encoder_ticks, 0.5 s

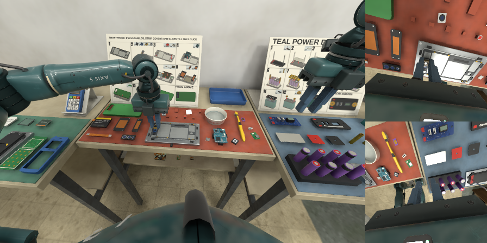R joints 104 60 -81 101 -78 109 -136, 434 -308 163, -1 1 -100, 0 -100 -1, 24. L joints 94 36 -93 99 -87 89 -117, 466 136 34, 0 0 -100, 0 -100 0, 12. Torso joints 305. Base. Camera 112 7 385, 73 6 -68, 8 -100 0
3226,2732,1126,3196,1156,3287,496,24,3123,2456,989,3176,1064,3061,716,12,305,0,0,2048

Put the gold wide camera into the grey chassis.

3226,2732,1126,3196,1156,3287,496,24,3117,2459,983,3187,1046,3048,724,10,305,0,0,2048
